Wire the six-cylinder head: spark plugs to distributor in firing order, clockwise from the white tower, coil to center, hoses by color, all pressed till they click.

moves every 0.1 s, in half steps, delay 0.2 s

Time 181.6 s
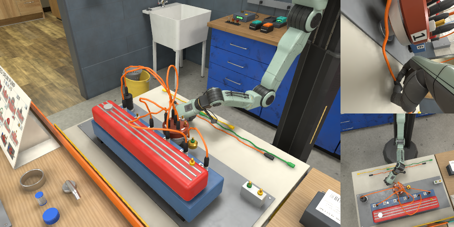C536 R513706510489584554402500481002t522540628i525571630m508552585r486548576e620680530

R500450500497502501500t504529481i506473480m500500496r500501497
R500418496492506502500t504526484i506476483m500500496r500501497
R506412490480512507500t503522487i505479486m500500496r500501497
R512432479463520516500t502518490i503483489m500500497r500501497
R517452475451526520500t503520488i504480487m500501497r500501497
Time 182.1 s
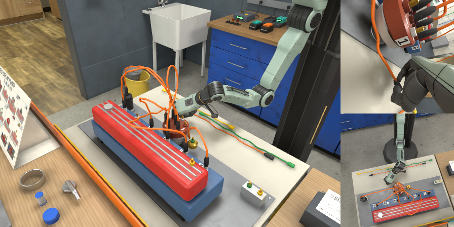C536 R514691509489587548401496486002t522540629i524570631m508552578r486549570e616678528

R518458473446528522500t503523486i504478485r500501498
R518458473444530521500t505525485i502475482m500502499r500502499
R516460472444530521500t506527483i504472479r500502499
R516460472444528521500t508529482i506471478
R517460471442526520500i506471477
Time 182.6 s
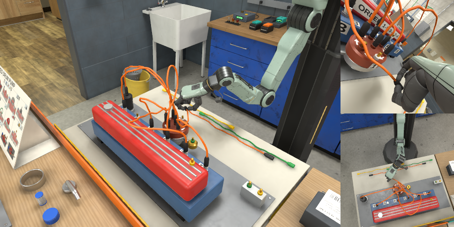C536 R518680501479597509404477516002t520541628i525571632m508554575r486551567e622681531

R517458471443526518500t508528482i506472478
R516458472443526518500t507524486i505475482
R516460472442526517500t507525485i505474481
R516460472442524517500t508527482i506472478
R512460470442524517500t508529481i506471477
